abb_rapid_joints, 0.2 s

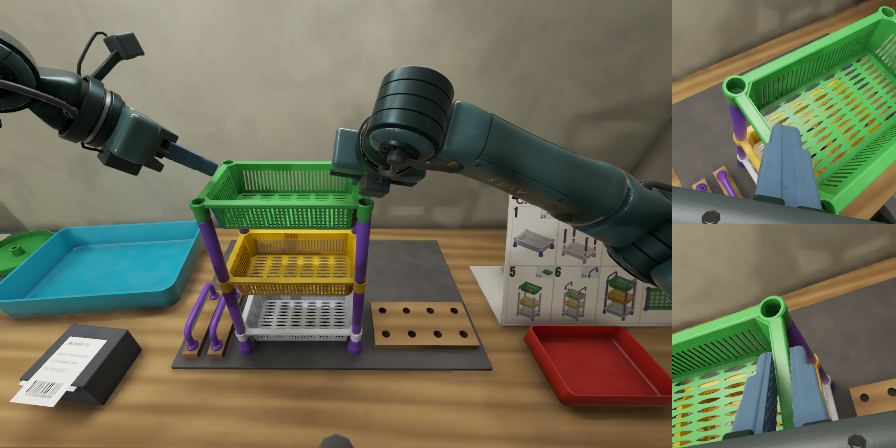R joints 86 24 -66 113 -134 98 80, 521 -41 1145, 75 10 -66, -1 -99 -16, 12. L joints 75 58 -45 113 -91 76 7, 500 189 1176, 52 -52 -68, -71 -71 0, 0. Torso joints 408. Base. Head 0 36. Camera 117 0 1351, 81 0 -59, 0 -100 0
T_ROB_R: MoveAbsJ [85.8,24.3,-66.3,112.9,-133.6,97.9,80.0], vmax, fine, tool0;
T_ROB_R: g_MoveTo 11.6;
T_ROB_L: MoveAbsJ [75.0,57.9,-44.6,112.5,-90.9,76.0,6.8], vmax, fine, tool0;
T_ROB_L: g_MoveTo 0.0;
Set_torso [408.0];
Set_base [0.0,0.0,0.0];
Set_head [0.0,36.2];

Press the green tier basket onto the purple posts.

T_ROB_R: MoveAbsJ [85.7,24.3,-66.2,112.9,-133.5,97.8,80.0], vmax, fine, tool0;
T_ROB_R: g_MoveTo 0.0;
T_ROB_L: MoveAbsJ [75.0,57.9,-44.7,112.6,-91.1,75.9,6.9], vmax, fine, tool0;
Set_base [-0.1,-0.1,0.0];
Set_head [0.1,36.2];
